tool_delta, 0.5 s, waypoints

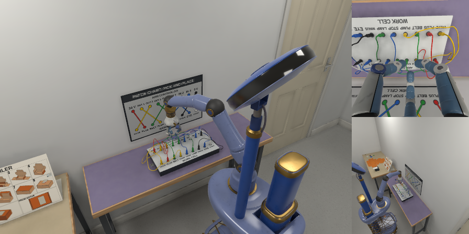R -75 948 1176, 1 100 0, -100 1 9, 23, tips 0 -19 146, 17 9 146, -17 10 147. Base. Camera 1157, -3 57 82, 100 6 0

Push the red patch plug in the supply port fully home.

R499627564499499500501t500500500i500500500m500500499 B500500500
